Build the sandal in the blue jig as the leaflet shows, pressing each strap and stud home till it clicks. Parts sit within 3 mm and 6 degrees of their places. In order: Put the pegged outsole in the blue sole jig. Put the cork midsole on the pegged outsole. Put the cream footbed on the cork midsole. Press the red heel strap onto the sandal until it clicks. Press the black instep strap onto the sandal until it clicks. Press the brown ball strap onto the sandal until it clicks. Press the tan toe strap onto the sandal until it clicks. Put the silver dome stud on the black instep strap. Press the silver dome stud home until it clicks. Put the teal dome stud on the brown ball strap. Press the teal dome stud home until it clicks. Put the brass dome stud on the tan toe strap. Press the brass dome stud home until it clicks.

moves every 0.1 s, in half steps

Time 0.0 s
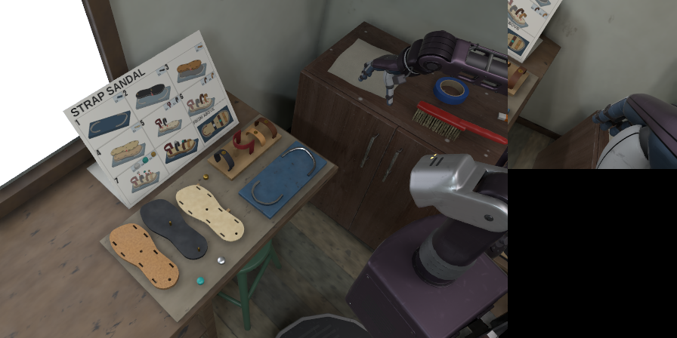C554 R579675434500600500448500585081t513490603i518589604m503590605r489590602l476588586e653643389

R499500498
B500501505
B500503516
B501507532
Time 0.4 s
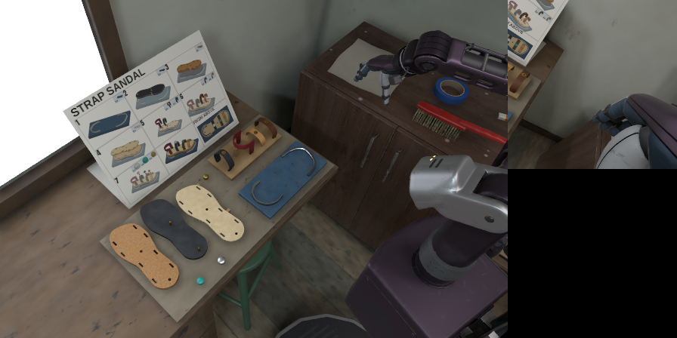C554 R575675434499600500445500583081t513490603i518589604m503590605r489590602l476588586e651643390

B501510547
B501513559
B501515567
B501516570
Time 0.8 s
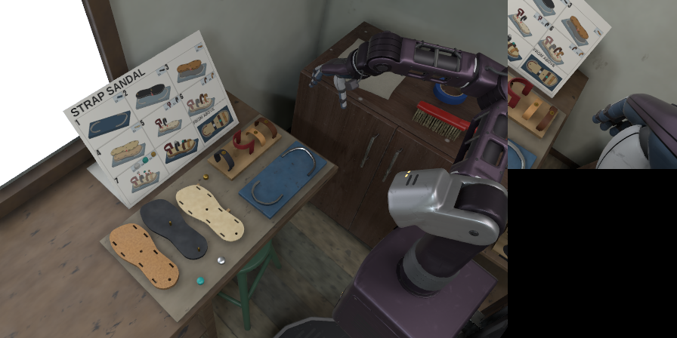C554 R545675428500600500431500572081t513490603i518589604m503590605r489590602l476588586e630643398

B501515572
B501514566
B501512559
R501498497 B501510547
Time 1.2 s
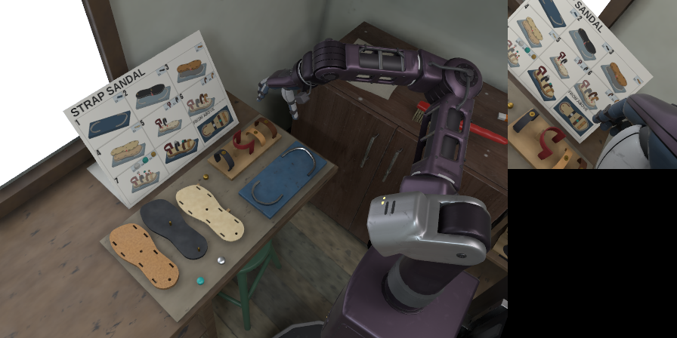C554 R515675417500600500419500558081t513490603i518589604m503590605r489590602l476588586e604643403

B501507532
B501504516
hold
hold
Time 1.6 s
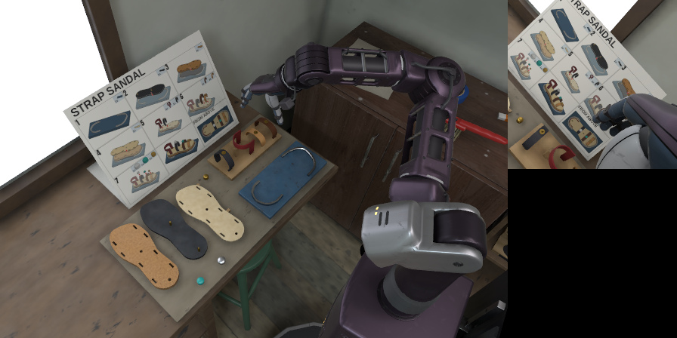C554 R509675414500600500416500554081t513490603i518589604m503590605r489590602l476588586e595643404

hold
hold
hold
hold
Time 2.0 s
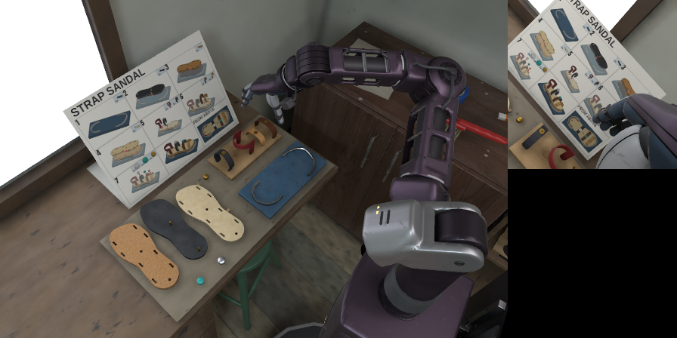C554 R509675414500600500416500554081t513490603i518589604m503590605r489590602l476588586e596643404

hold
R499498498
R499488498e502490499
R499472498e502474499
R499456496e502460499
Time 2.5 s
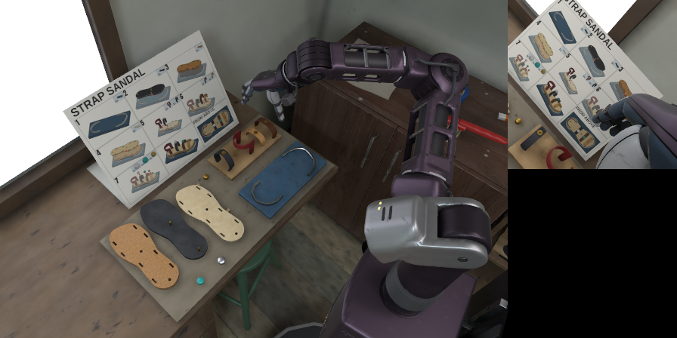C554 R509673414500600500416500555081t513490603i518589604m503590605r489590602l476588586e596640404

R499444496e500456500
R499446498e500456500
R499452498e502458499
R499460498e502460499
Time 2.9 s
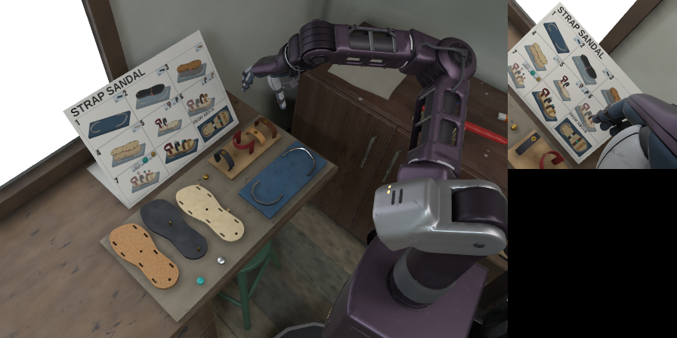C554 R509661414500600500416500554081t513490603i518589604m503590605r489590602l476588586e595631404

R499460498e502462499
R499462498e502464501
R499458498e502460501
R499458498e502456501
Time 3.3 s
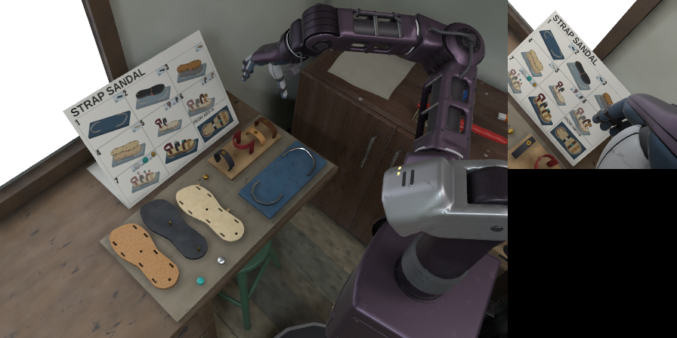C554 R509653414500600500416500555081t513490603i518589604m503590605r489590602l476588586e595623404

R499466496e502460501
R499482496e504478501
hold
hold
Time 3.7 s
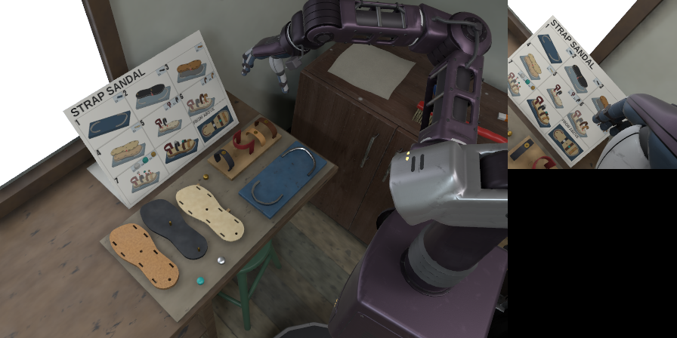C554 R509650414500600500416500554081t513490603i518589604m503590605r489590602l476588586e596618404

hold
hold
E499500
E486508
R499498498 E462522
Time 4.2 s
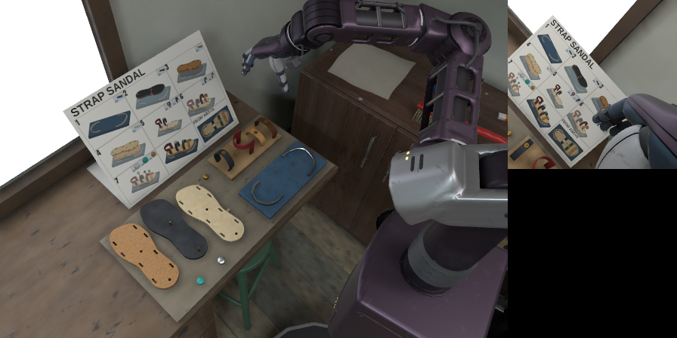C554 R509650414500600500416500554081t513490603i518589604m503590605r489590602l476588586e596618404

E439536
E432540
E449531
hold
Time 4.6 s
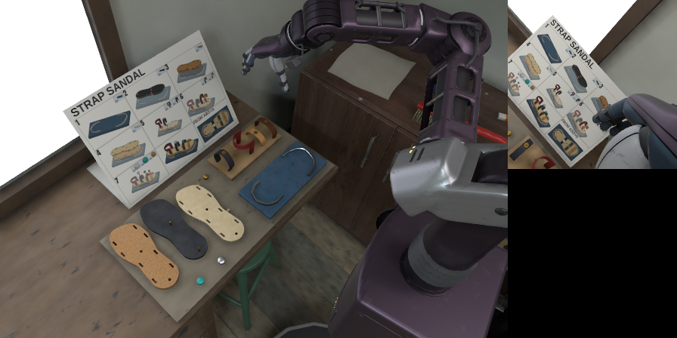C554 R509650414500600500416500555081t513490603i518589604m503590605r489590602l476588586e596618404

hold
hold
hold
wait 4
Ri501500500r500487501l500496502
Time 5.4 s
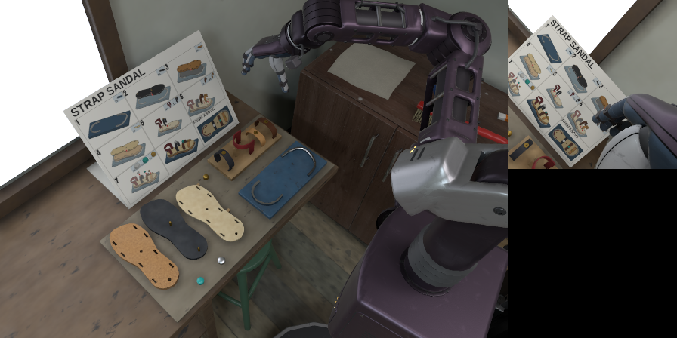C554 R509650414500600500416500554081t513490603i518589604m503590605r489590602l476588586e596618404

Ri502500500m501500500r500463494l502476506
Rm502500500r502448471l505451493
Rr502460456l506451469
Rr502484464l504473462
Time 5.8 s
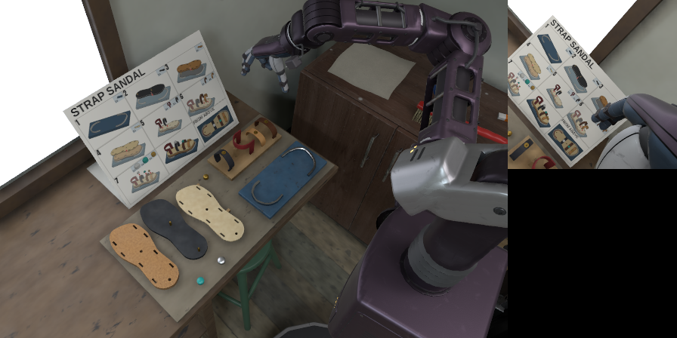C554 R509650414500600500416500555081t513490603i520589604m505590605r491536575l481538579e596618404

Rr501497484l501494472
Rl500500491
Rt500503501i500496501m500496500r500500496l500500496
R492504491500496500500t500505501i500495501m500495500
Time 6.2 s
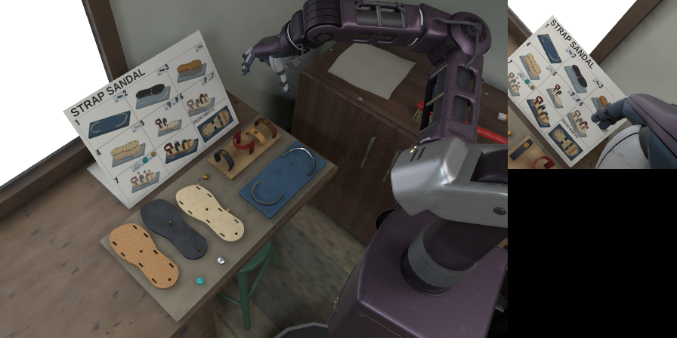C554 R509650414500600500416500555081t513490603i520588605m505589605r492533558l482532552e596618404

R485510484500490500500m500495500
R475522475500484500500t500503501i500497500r500500499
R469536473500478500500t500501500i500499500
R462552465500472500500e476514510
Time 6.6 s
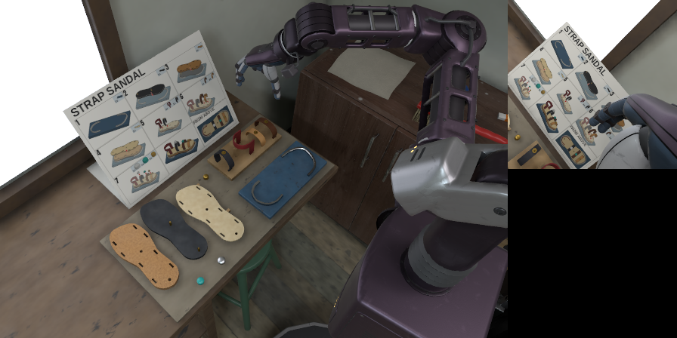C554 R505654410500600500411500546076t513495605i520583605m505584605r492534555l482532550e593618405

R456562459500466500500i500501500
R451570455500464500500
R448574455501462502500
R449574452501460502500
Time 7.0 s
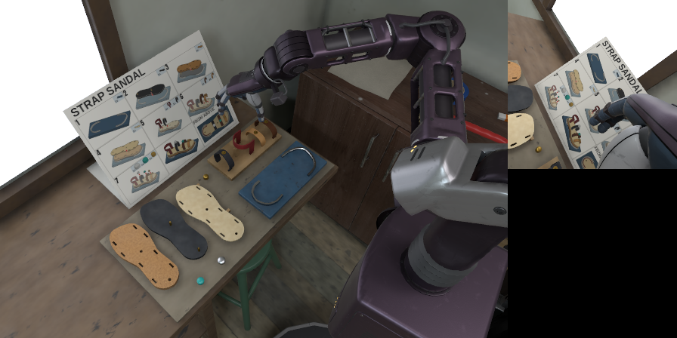C554 R496668402501600500403501524076t513495604i520584605m505584605r492534555l482532550e585620407

R450572454501460502500
R450574454498460501500
R448574455498462501500e431516503
R448574455500462500500e429516500
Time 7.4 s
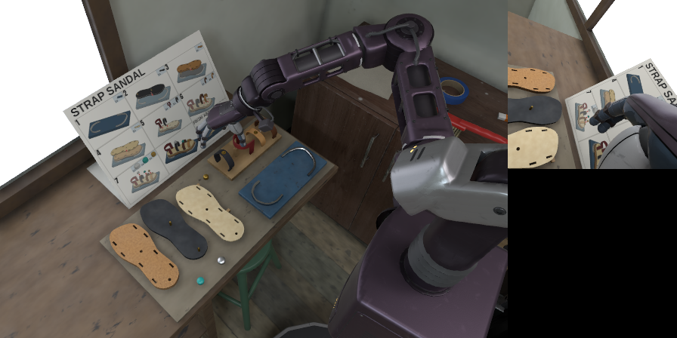C554 R486683394501600500400501497076t513495604i520584605m505584605r492534555l482532550e572623408

R450574454501462502500e425526497
R450574454501462502500e426534495
R450572454499462503500e426542492
R449574452499460503500e426548487
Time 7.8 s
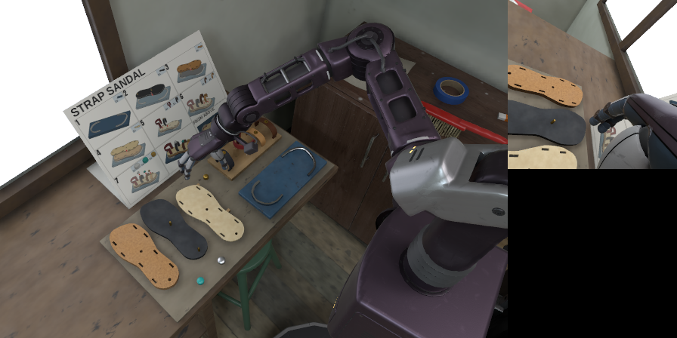C554 R475697385500600500404500471076t513495604i520584605m505584605r492534555l482532550e557628407

R450574454500460500500e428558484
R450574454500462500500
R450572454501462502500
R453568456501464502500
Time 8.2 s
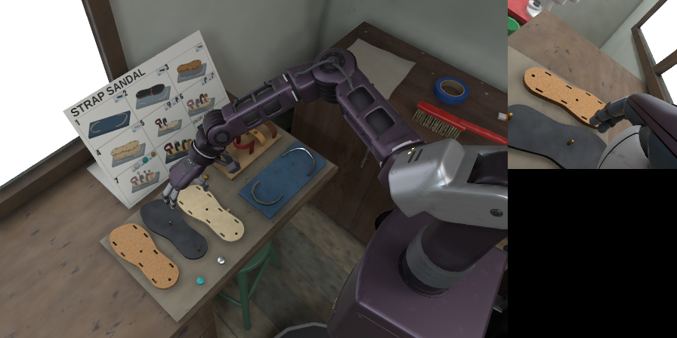C554 R465712376501600500415500447076t513495604i520584605m505584605r492534555l482532550e543641404

R458564460501466502500
R467556466501472502500
R474546474501476502500
R482534483501482502500
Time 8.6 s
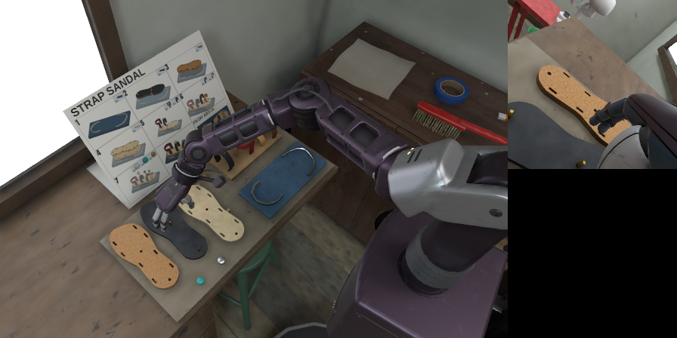C554 R458723371500600500427500432076t513495604i520584605m505584605r492534555l482532550e533654397

R489526486500488500500
R495516492500494500500
hold
hold
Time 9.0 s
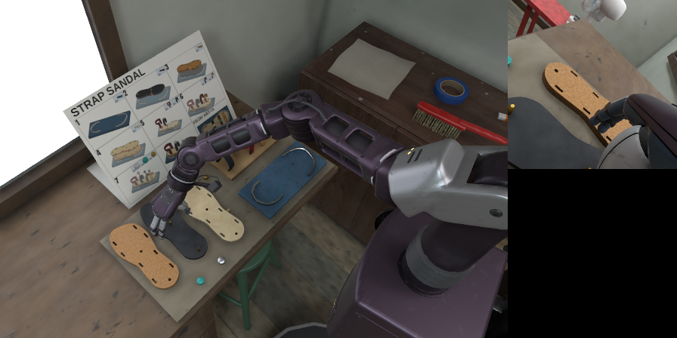C554 R456728369500600500432500426076t513495604i520584605m505584605r492534555l482532550e531658394

hold
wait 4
R499508498
R499522498501500502500
R499532498
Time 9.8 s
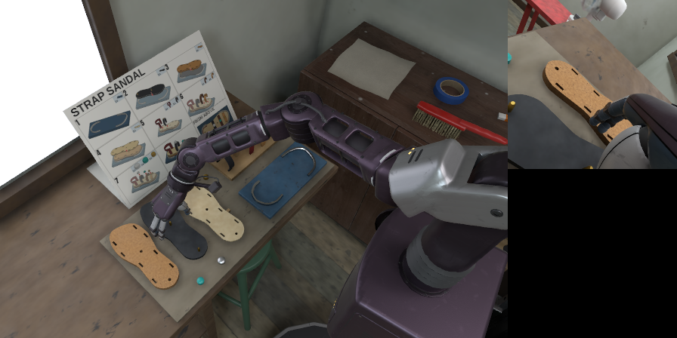C554 R456729369500600500432500427076t513495604i520584605m505584605r492534555l482532550e530660394

R501534497e493518488
R501526497
R501518497
hold
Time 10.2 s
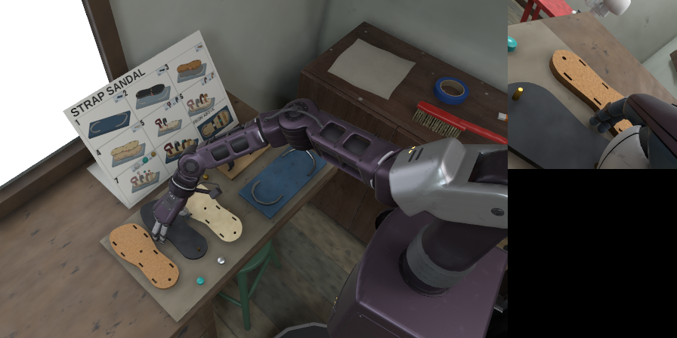C554 R456735369500600500432500427076t513495604i520584605m505584605r492534555l482532550e529663392

hold
hold
R501502497t500506500i500495500m500495500
hold
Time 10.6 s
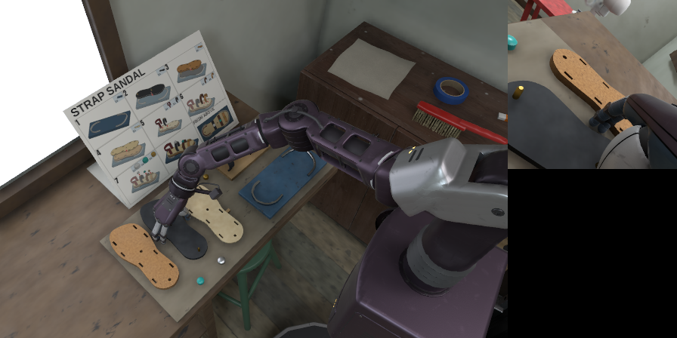C554 R456735369499600500432500427074t513496604i520582605m505584605r492534555l482532550e529663392

Rt500505500i500495500m500495500
R502502499t500505500i500495500m500494500
Rt500505500i500495500
Rt500501500i500495500m500494501
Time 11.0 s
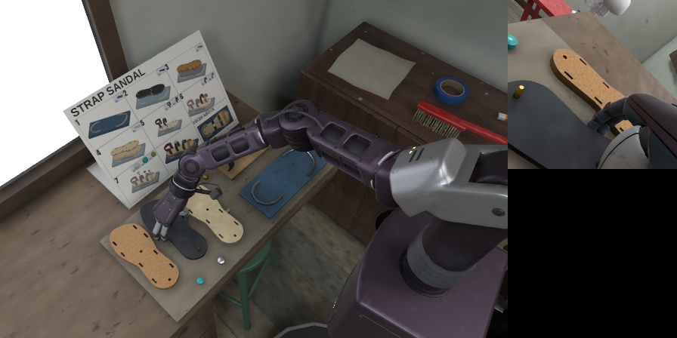C554 R456735369499600500432499427063t513502604i520576605m505579605r492534555l482532550e530663392

Ri500495500m500499500
Rt500505500i500499500m500498500
Rt500514500i500497500m500495500r500500499l501501498
Rt501521499i500493500m500491500r500500497
Rt501522499i500490500m500489500l501500498
Rt501521498i499488500m500488499l500500498
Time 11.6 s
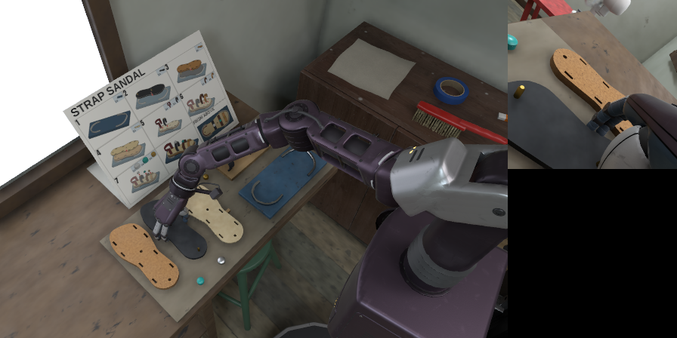C554 R456735369499600500432500427056t513506605i520573605m506577605r492534553l483533548e530663392

R501494497t501520498m500488499r500500498l500500498
R503482498t501520498i499489500r500500498l500500498
R512466504t501520497i499489499m499489499r500500498l500500498
R524452511
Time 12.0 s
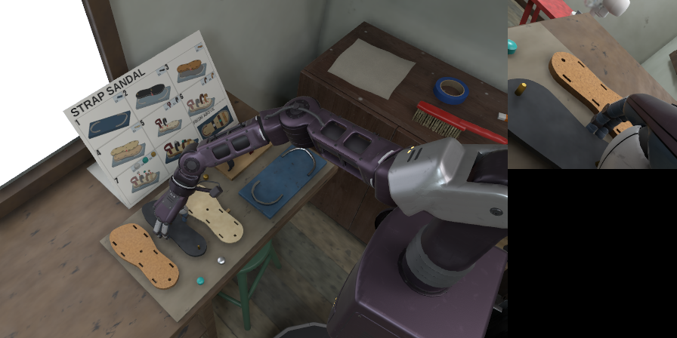C554 R457732369500600500432500427049t513510605i520570606m505573605r492534551l482533546e531661394

R545448523r500500498l500501498
R563448533
R580454544e579460550
R586460547i500491499r500501498l500501499e590462545
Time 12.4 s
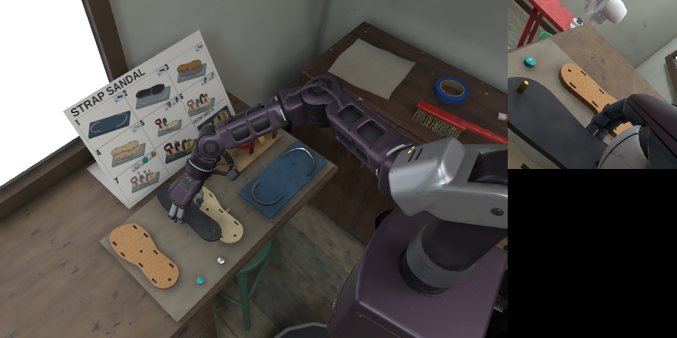C554 R466724374499600501432500427045t513512604i519569605m505571605r492534549l482534544e543653402

R579468543499512498500t500519497i500487499m500488498l500501499e584466537
R566476534499526498500
R556482529500536500500
R552482526500540500500t501521496i499490498r499501499
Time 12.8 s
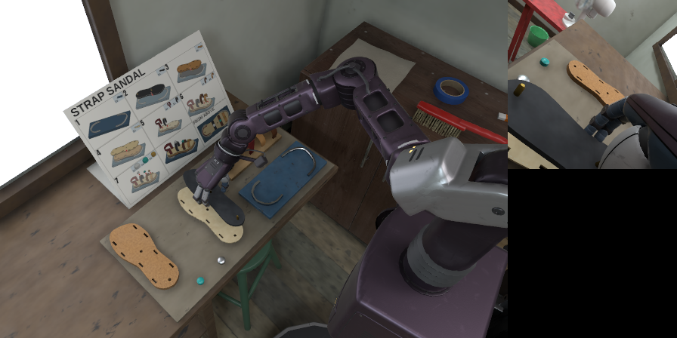C554 R482718384499600500422500437043t513512604i520566606m505569605r492535547l482535543e559647408

R552482526500540500500
R552482526499540498500
R551482525499540498500
R551484525499540498500e561478504
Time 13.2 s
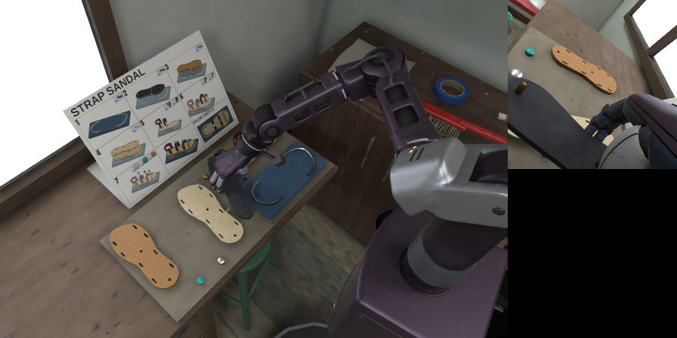C554 R492714389500600500408500461042t513513604i520566605m505569605r491535547l482535543e572641410

R551486525502540499500
R549486526502540499500
R550488527500540500500
R551490529500540500500
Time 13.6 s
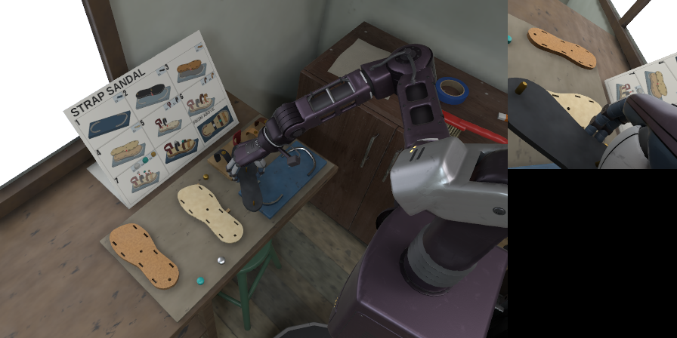C554 R502712395500600501401500487042t513513604i520566605m505569605r491535547l482535543e585640409

R553494528500542500500
R552496526500542500500
R550502527500540500500
R550508527500540500500
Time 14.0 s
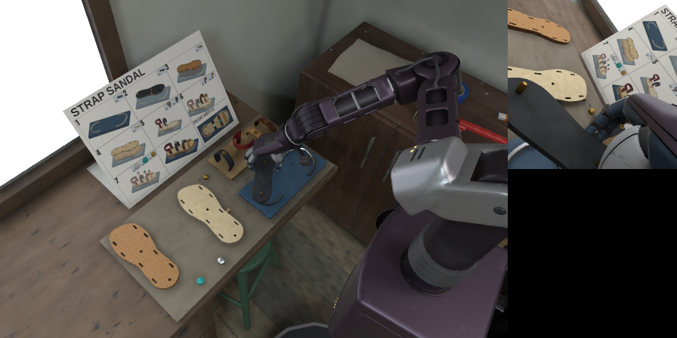C554 R513711401500600500401499516042t513513604i520566605m505569605r491535547l482535543e597642406

R549516526502540499500
R545522523502540499500
R540532522501540497500
R533540519499540498500
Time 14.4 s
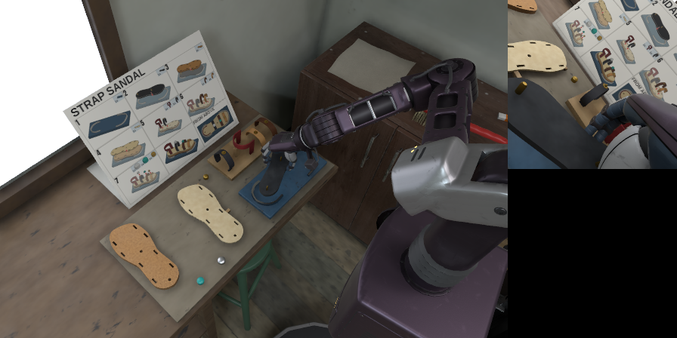C554 R522716406500600501409500542042t513513604i520566605m505569605r491535547l482535543e604643404

R524544511500536500500
R515542505501532502500
R508536502500526500500
R504530502502520499500
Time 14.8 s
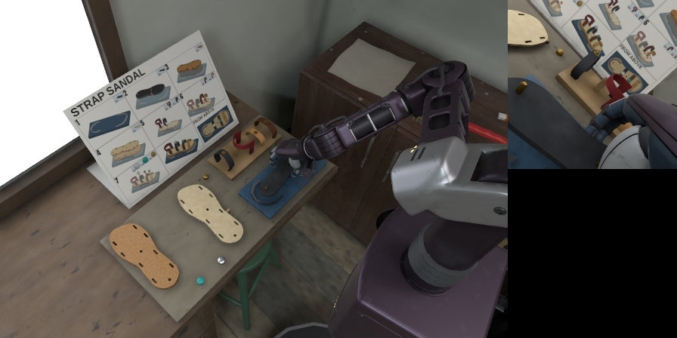C554 R526724408500600500421500561042t513513604i520566605m505569605r491535547l482535543e602646405

R500522500502516499500
R499514498500510500500
R501506497500506500500
hold
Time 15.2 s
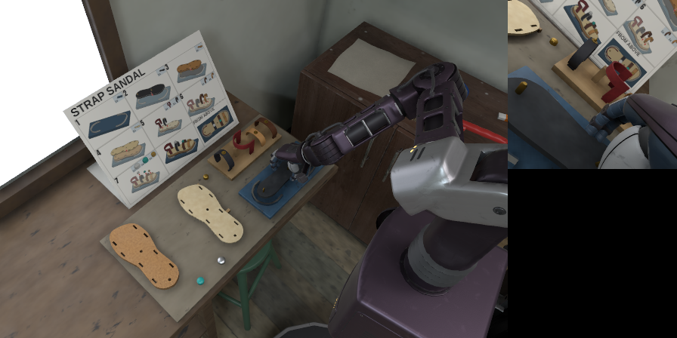C554 R526728408500600501426500567042t513513604i520566605m505569605r491535547l482535543e599647405

hold
hold
R496500498502500499500
R496502498505500497500
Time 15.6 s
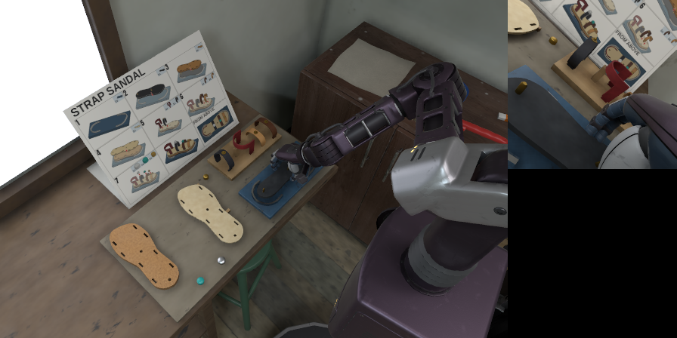C554 R526728408501600501426500568042t513513604i520566605m505569605r491535547l482535543e599647406

R496504498507502493500
R496506498509502492500
R497508499e480500506
R499510498505500497500
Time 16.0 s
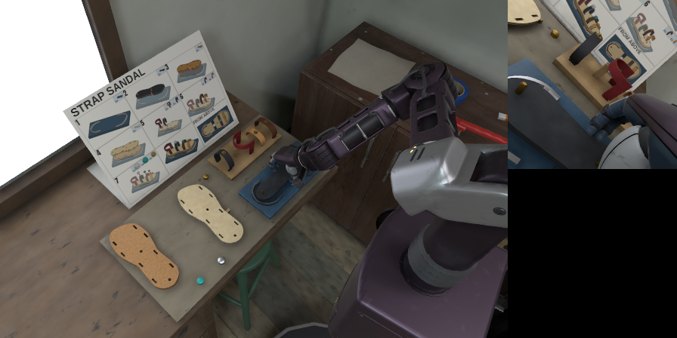C554 R526729408505600506427500568042t513513604i520566605m505569605r491535547l482535543e596648407

R499508498502500499500
R501510497
R499510498
R499512498
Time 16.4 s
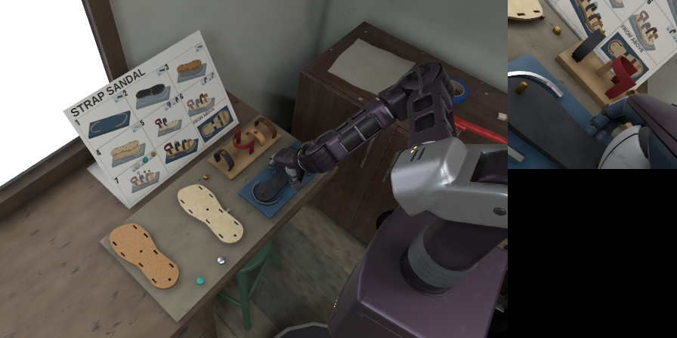C554 R526731408505600507427499568042t512512604i520565605m505568605r491535547l482535543e594649407

hold
R499498498t503520496i499491499m501491497r500501500
hold
hold
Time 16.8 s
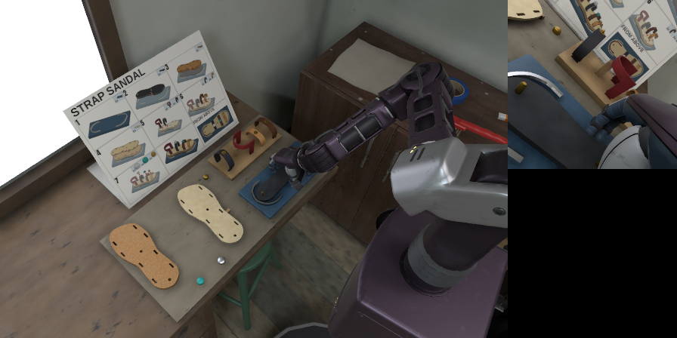C554 R526731408505600506427499568042t513513604i519565605m506568605r491536547l482535543e594649407

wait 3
R499500498t501510499i500495500m500495499
Rt500499500i500499500m500499500
Rt500498500i500502500m500502500
Rt500497500i500505500m500504500
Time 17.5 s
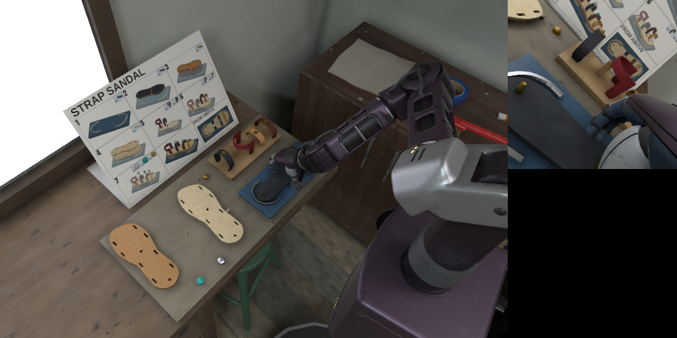C554 R526731408505600506427499568046t513509604i519566605m506569605r491536547l482535543e594649407

Rt500491500i500511500m500511500r500500501l500500501
Rt500483499i500517500m500516500r500500503l500500503
Rt500486499i500517499m499511500r500499504l500499503
Rt500494500i500509499m499504500r501497504l501498505
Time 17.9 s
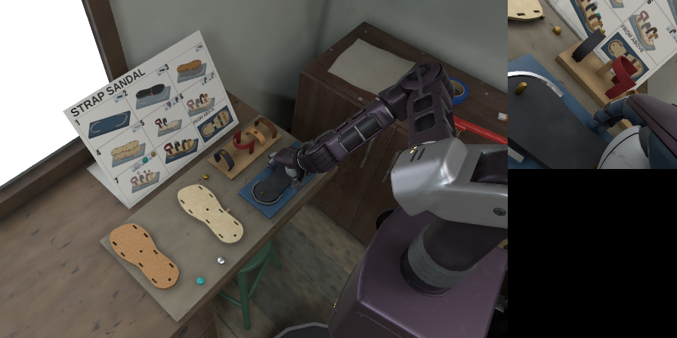C554 R526731408505600506427499568076t513495604i520583605m506584605r491536550l481535545e594649407

Ri500501500r500498504l501498503
Rr500499504l501499502
Rl500500501
Ri500499500l500500501
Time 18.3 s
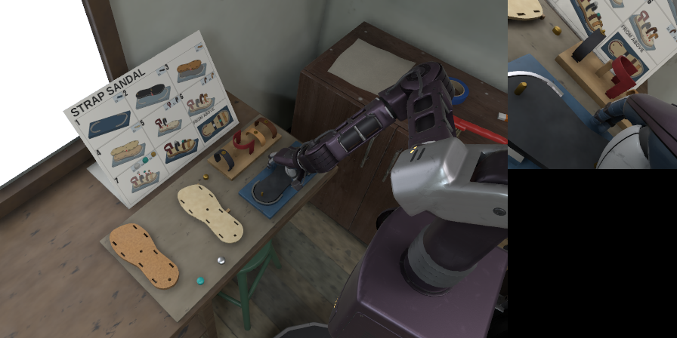C554 R526731408505600506427499568077t513494605i520584605m505584605r492534555l482533549e594649407

Rr500500501l500500501
hold
R499492498
R499478498
R488466496
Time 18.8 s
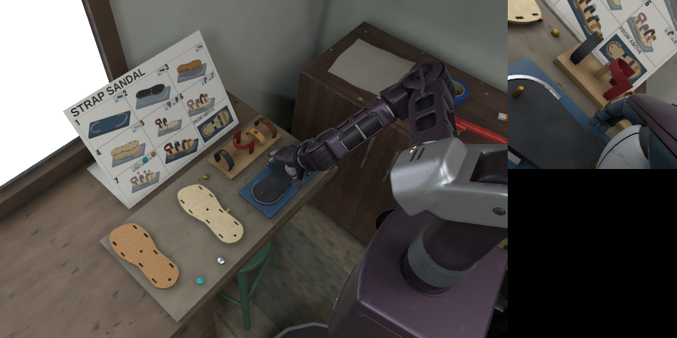C554 R526729408505600506427499568077t513494605i519584605m505584605r492534555l482533550e595648407

R469460491
R443462484
R418470478
R403480474500494500500
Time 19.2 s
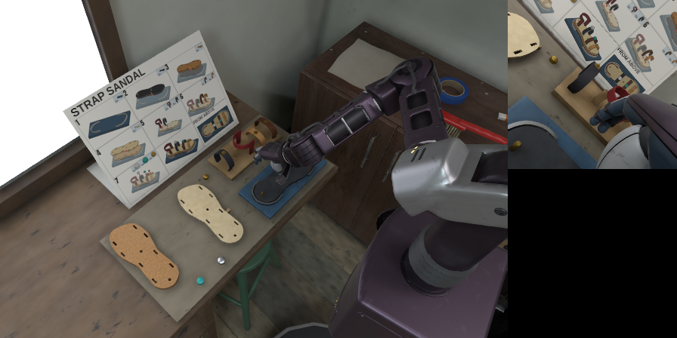C554 R514722406505600506427499568077t513494605i519584605m505584605r492534555l482533550e587647409

R398486472500484500500e407494509
R404490471500474500500
R413492470498466501500
R420494470498460501500
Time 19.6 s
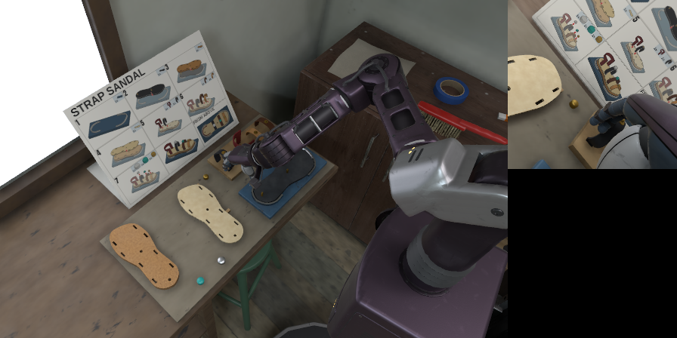C554 R495721400504600506415500553077t513494605i519584605m505584605r492534555l482533550e570646410

R423494468499458503500
R424496465499458503500
R424496462497458502500
R427496459497460502500e440484488
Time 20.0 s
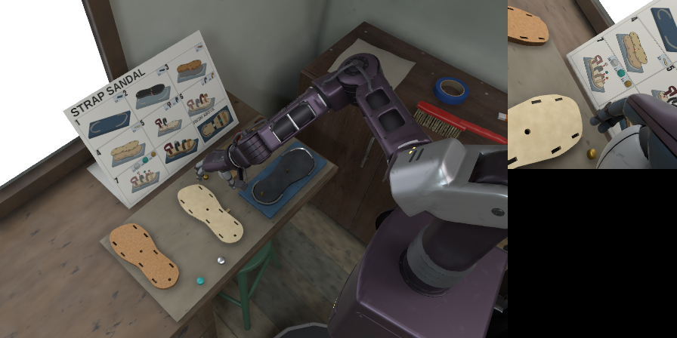C554 R480720394501600506404500527077t513494605i519584605m505584605r492534555l482533550e559645409

R430494457498460501500
R434494452498460501500
R435494449498458501500
R437494445497458499500
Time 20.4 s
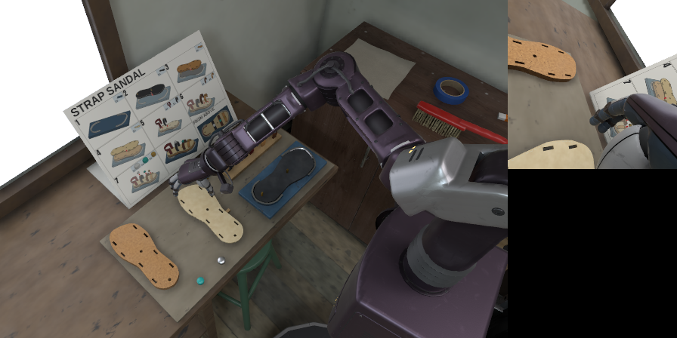C554 R466719385500600504400500499077t513494605i519584605m505584605r492534555l482533550e546642405

R439494441497460499500
R443494439498460501500e437496467
R445496435498460501500e450512470
R450498432497460499500e451518467
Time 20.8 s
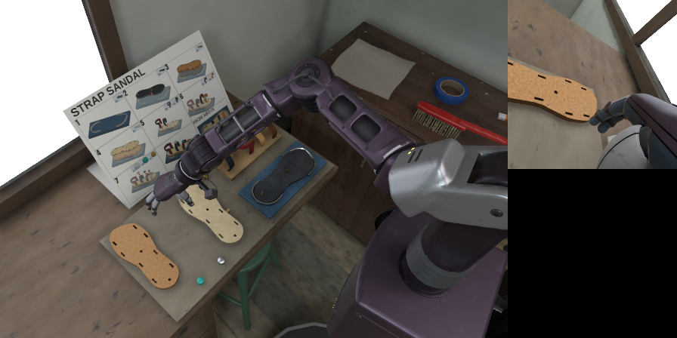C554 R455719373499600503404500472077t513494605i519584605m505584605r492534555l482533550e533640398

R452498431499458498500
R455502429499458498500
R457508428497458499500
R461514430498460501500
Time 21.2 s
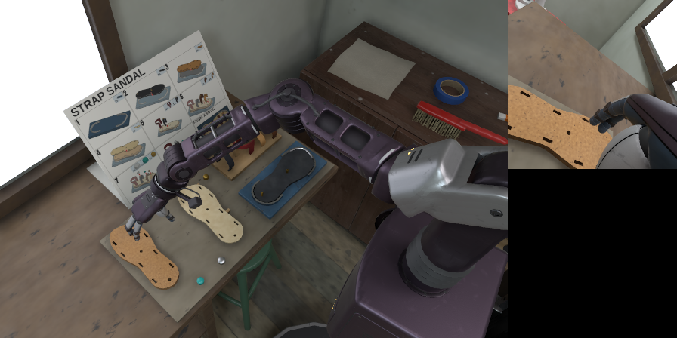C554 R445719360500600501416500446077t513494605i519584605m505584605r492534555l482533550e523648391

R468522438498464501500
R475528449500468500500
R482532464500474500500
R489530479500480500500
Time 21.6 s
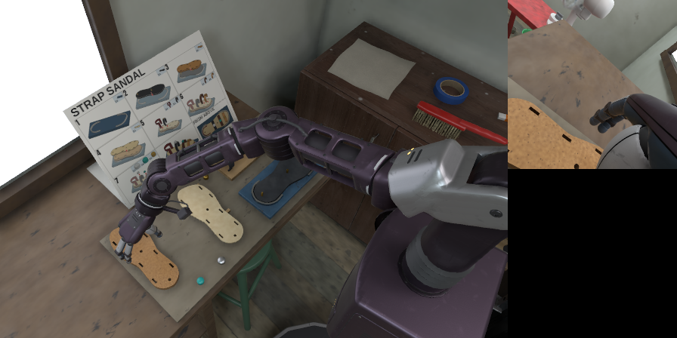C554 R440725351500600500428500430077t513494605i519584605m505584605r492534555l482533550e517658382

R495526489500486500500
R498518494500490500500
hold
hold
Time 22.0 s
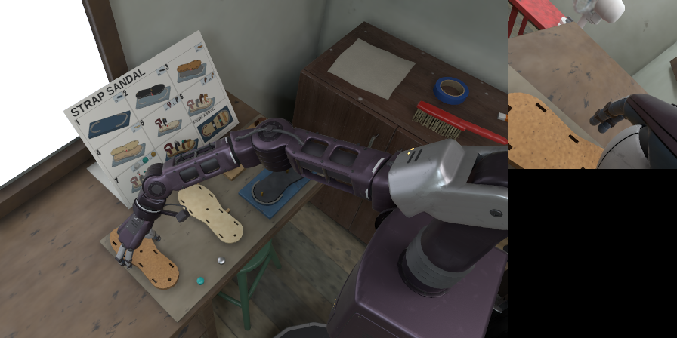C554 R440728350500600500433500426077t513494605i519584605m505584605r492534555l482533550e515662378

hold
R503508498
R504518500
R503526498501500502500
R502528499
